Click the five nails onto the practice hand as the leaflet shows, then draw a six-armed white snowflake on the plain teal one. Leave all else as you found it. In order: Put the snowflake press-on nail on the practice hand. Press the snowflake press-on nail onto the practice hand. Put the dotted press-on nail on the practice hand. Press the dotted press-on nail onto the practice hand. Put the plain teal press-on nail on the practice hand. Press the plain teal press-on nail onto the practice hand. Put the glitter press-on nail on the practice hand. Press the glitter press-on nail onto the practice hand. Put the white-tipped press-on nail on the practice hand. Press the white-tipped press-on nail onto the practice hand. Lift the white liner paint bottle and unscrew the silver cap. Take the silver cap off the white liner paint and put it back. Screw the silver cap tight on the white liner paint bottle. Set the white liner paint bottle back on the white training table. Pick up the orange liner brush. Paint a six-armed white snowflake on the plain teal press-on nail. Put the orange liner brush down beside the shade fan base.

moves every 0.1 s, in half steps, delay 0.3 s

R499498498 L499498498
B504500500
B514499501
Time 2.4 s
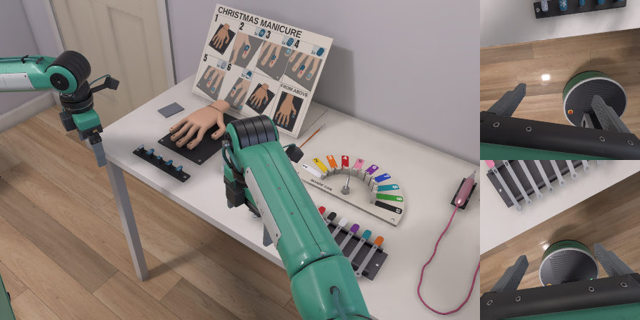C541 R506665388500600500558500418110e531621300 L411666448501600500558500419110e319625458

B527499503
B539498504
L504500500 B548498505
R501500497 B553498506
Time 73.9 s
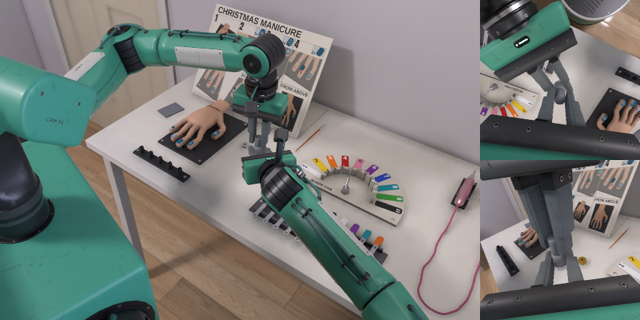C541 R511662443479531593598500522019e567651311 L512652439500600500409500542016e432616484

L497490499500492500494
L499490498500454500500
L499492498502414499500
L499492498502394499500
L499492498500388500500e497484499
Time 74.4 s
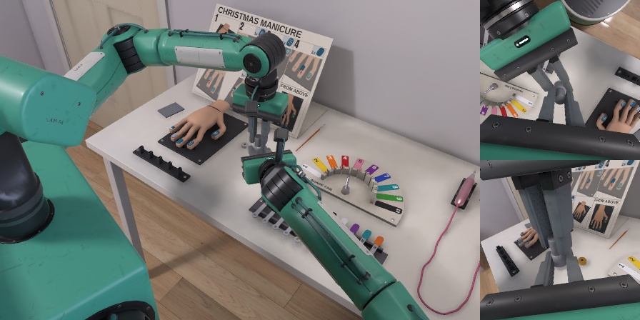C541 R511661443479531593598500522019e567651311 L512652439500600500408500540016e432616484

L499494498500388500500
L499494498502388499500
L499494498503388501500
L499494498501388502500e497484499
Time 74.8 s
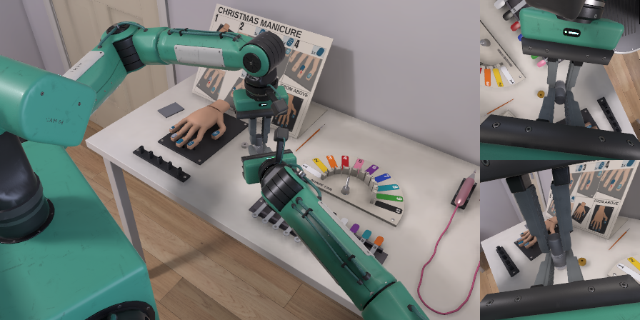C541 R512661443479530593598499522019e567651311 L512652439500600500404500472016e432615484

L499494498502388499500
L497494499502388499500
L497494499502388499500
L498494501501388502500e499484498
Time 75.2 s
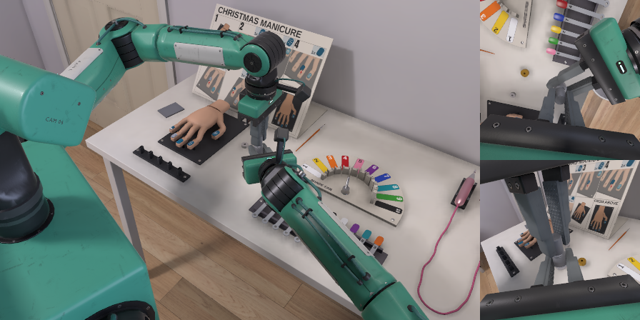C541 R512661443479530593598500522019e567651311 L512652439500600500455500411016e431612483

L499494498501390502500
L499494498503388501500
L499496498503388501500
L498494501501388502500e503486496
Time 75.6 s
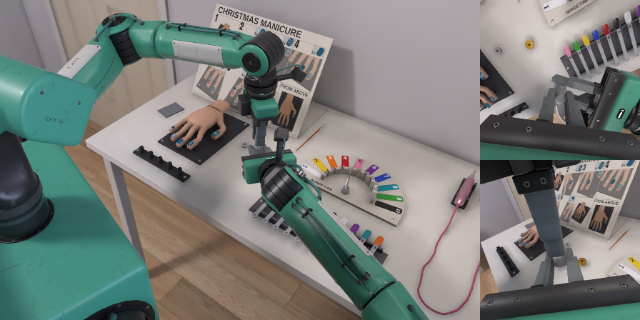C541 R511661443479530593598500522019e567651311 L512652439500600500534500406016e431610483

L498494501501388502500
L497494499503388501500e498480496
L497496499503388501500
L497494499503396501500
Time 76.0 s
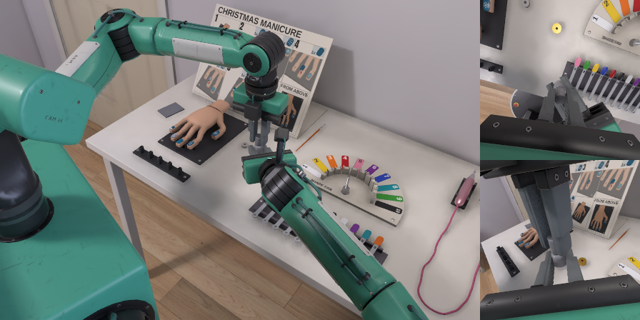C541 R512661443479530593598500522019e567651311 L512652439500600500592500460016e430607483

L497494499500434500500
L499498498500474500500
hold
hold
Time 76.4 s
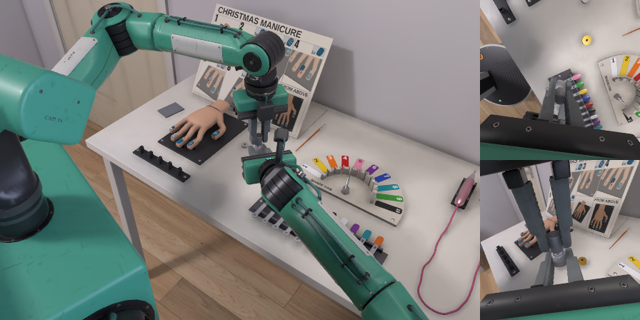C541 R511662443479531593598500522019e567651311 L512651439500600500593500537016e430604482

hold
hold
L497500499
L496500500
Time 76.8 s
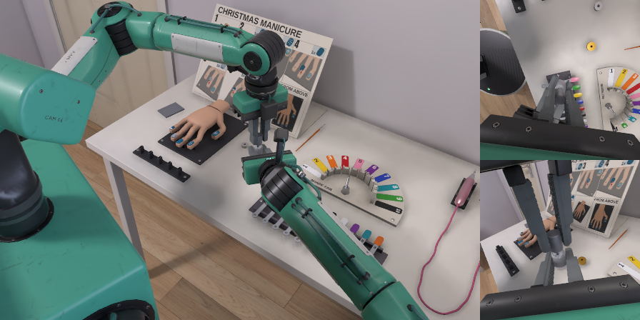C541 R512662443479531593598500522019e567651311 L512651439500600500588500548016e430603482

hold
hold
hold
hold
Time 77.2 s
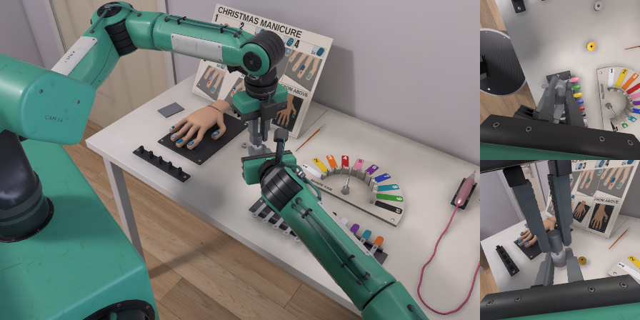C541 R511662443479531593598500522019e567651311 L512651439500600500588500548016e429603483

L497484499
L497468499
L497458499e502474492
L496460502e499476494
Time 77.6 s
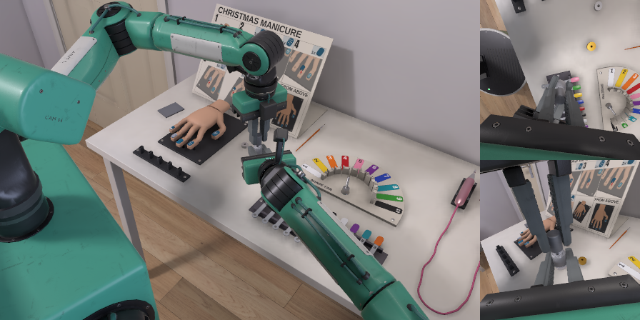C541 R511662443479531593598500522019e567651311 L512651439500600500588500548016e429603483

L481468524500502500500
L463478550500506500500
L445488574500508500500
L437494585500508500500
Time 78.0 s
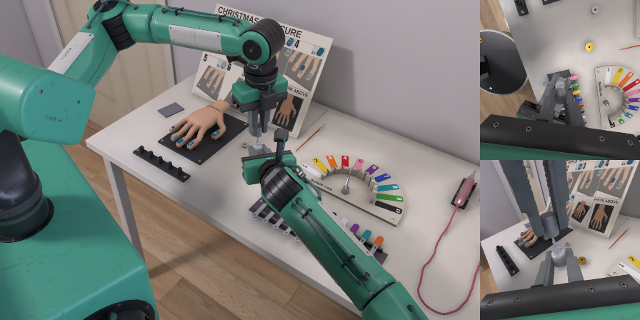C541 R512662443479531593598500522019e567651311 L511644440500600500588500548016e429599482

L434498591500508500500
L434500591500508500500e416518517
L434500591501508502500e420516512
L433502589501508502500e422518508
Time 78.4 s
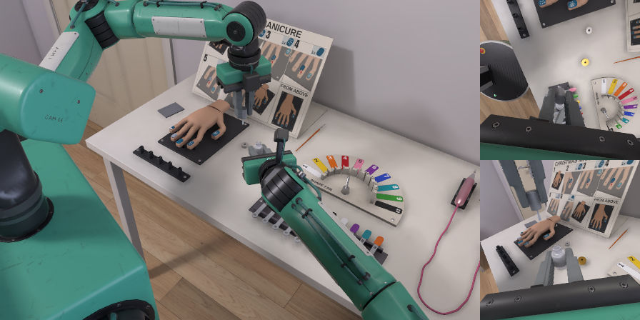C541 R511662443479531593598500522019e567651311 L501641454501600500590500543016e415601486

L434508588500508500500
L437514589500508500500
L437520589501508502500
L436524587501508502500
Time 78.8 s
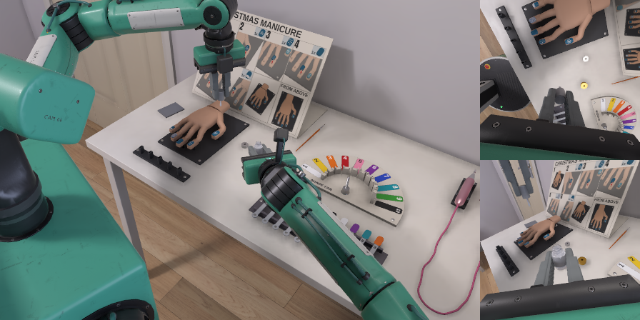C541 R511662443479531593598500522019e567651311 L487642473500600500593500538016e397605489

L436526587502506499500e443518495
L435526586502506499500
L435526586502508499500
L438528586500508500500
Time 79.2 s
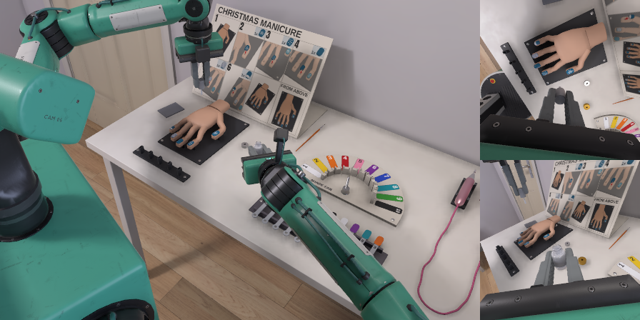C541 R511662443479531593598500522019e567651311 L474646493500600499595500532016e383611489

L440532586501506502500
L442540582503504501500
L444552576
L447560570e482516496
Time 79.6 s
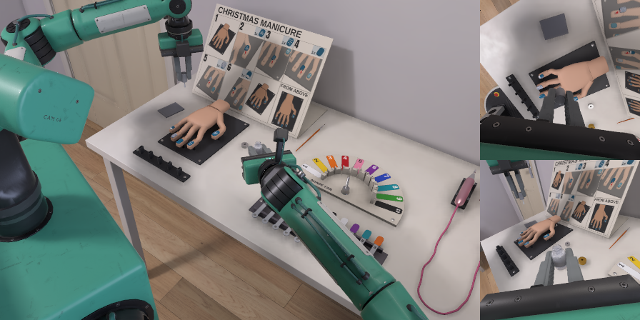C541 R511662443480531593598500522019e567651311 L460653512501600499596500527016e372615487

L457572558500500500500e486510496
L468578542e492514498
L482572521
L494556506
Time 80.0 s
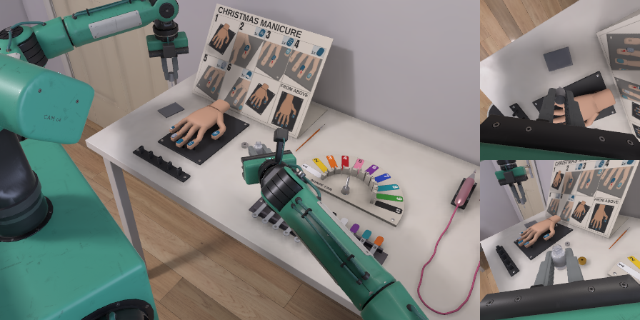C541 R511662443480531593598500522019e567651311 L448664529500600500597500525016e366620486

L499530498
hold
hold
L501496497
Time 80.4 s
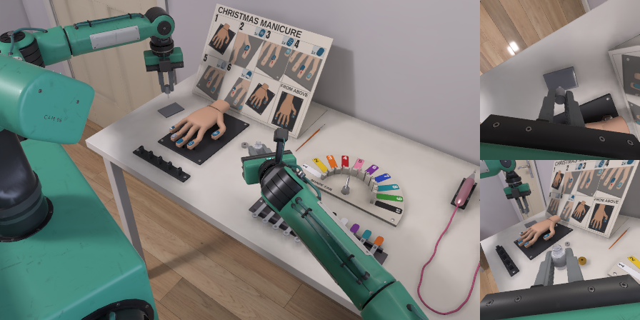C541 R511662443480531593598500522019e567651311 L444679535500600500597500525016e364623486

hold
hold
L501496497
L503496496
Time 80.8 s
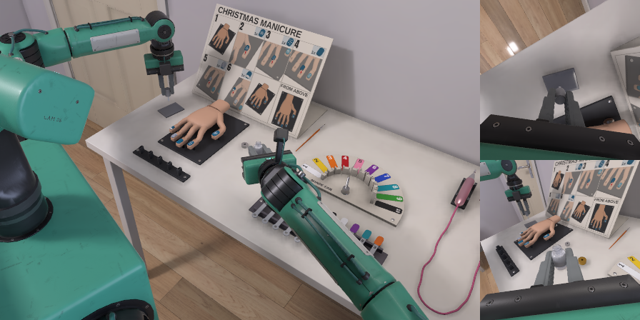C541 R511662443479531593598500522019e567651311 L444680535500600500597500525016e364623486

hold
hold
hold
hold
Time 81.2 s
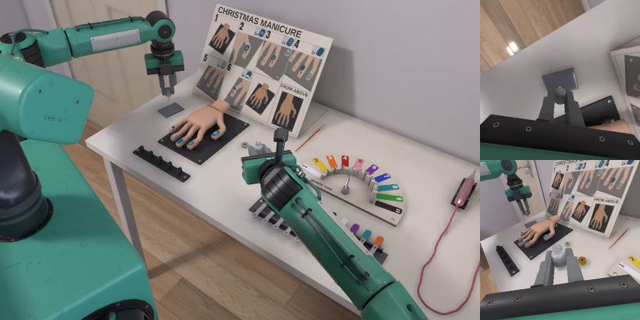C541 R511662443479531593598500522019e567651311 L444680535500600500597500525016e365623486

hold
hold
hold
hold
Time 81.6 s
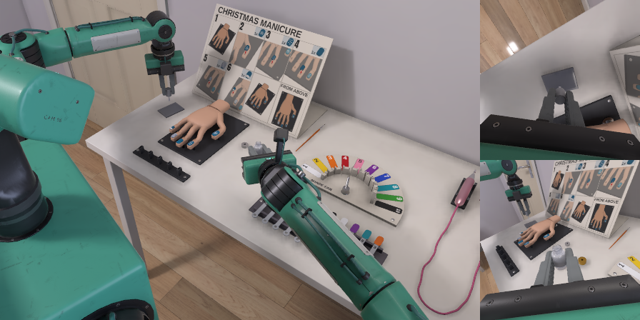C541 R511662443479531593598500522019e567651311 L445680535500600500597500525016e365623486

hold
hold
hold
hold
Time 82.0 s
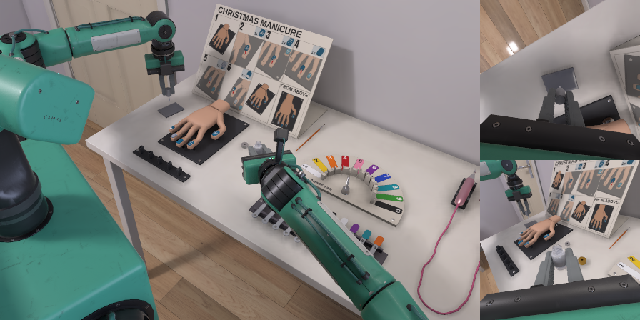C541 R511662443479531593598500522019e567651311 L445680535500600500597500525016e365623486

hold
L502512495
L503528494
L504532495
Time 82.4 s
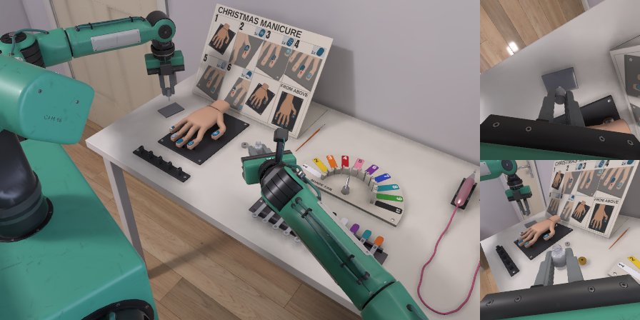C541 R511662443479531593598500522019e567651311 L445680535500600500597500525016e365623486

L503524496
L501514497
L498510496
L499506498
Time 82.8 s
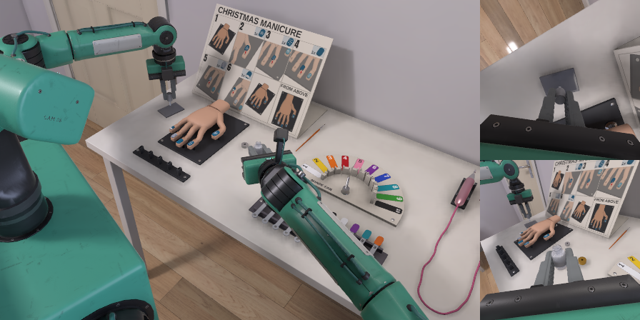C541 R511662443480531593598500522019e567651311 L445685534500600500597500525016e365624486

hold
hold
L501496497
L499482498
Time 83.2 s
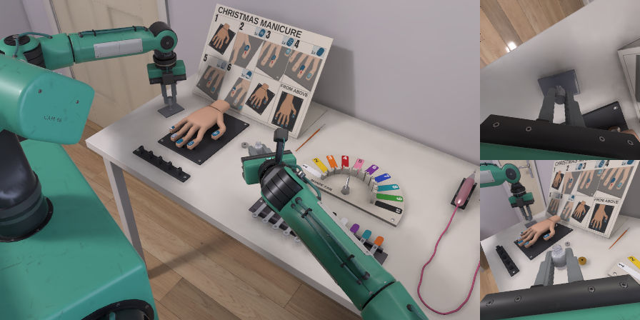C541 R511662443479531593598500522019e567651311 L445688534500600500597500525016e365625486

L499466498
L498458496
L500462496
L501476497
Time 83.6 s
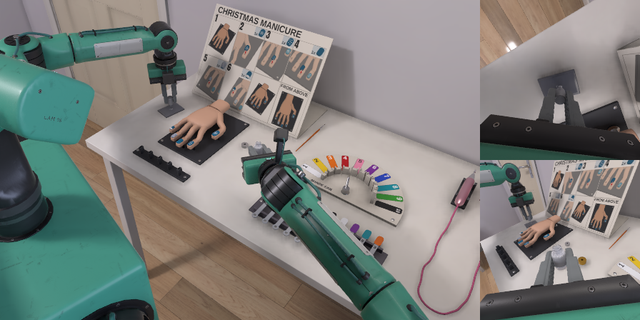C541 R511662443479531593598500522019e567651311 L445687534500600500597500525016e365625486

hold
hold
hold
hold
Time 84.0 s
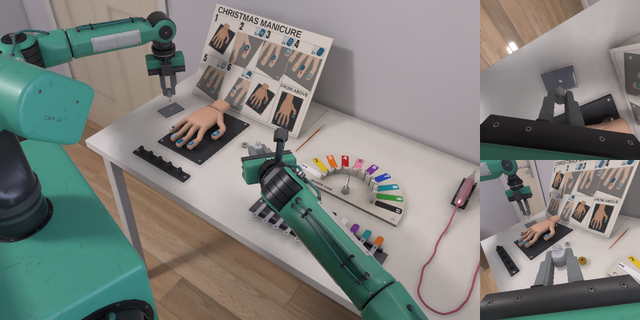C541 R511662443479531593598500522019e567651311 L445680534500600500597500525016e365623486

hold
hold
hold
hold
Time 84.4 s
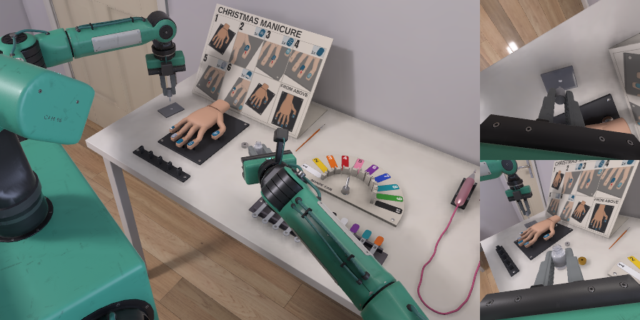C541 R511662443480531593598500522019e567651311 L445680534500600500597500525016e365623486

hold
hold
hold
hold
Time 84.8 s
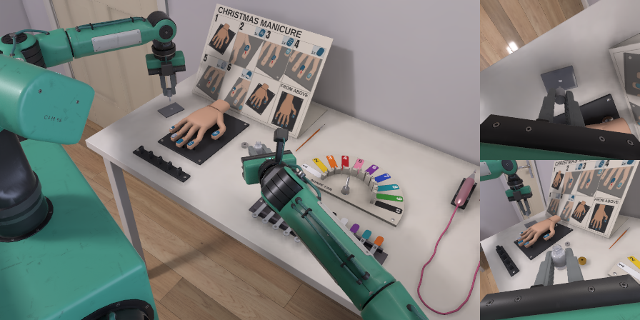C541 R511662443479531593598500522019e567651311 L445680534500600500597500525016e365623486

hold
hold
hold
L499472498
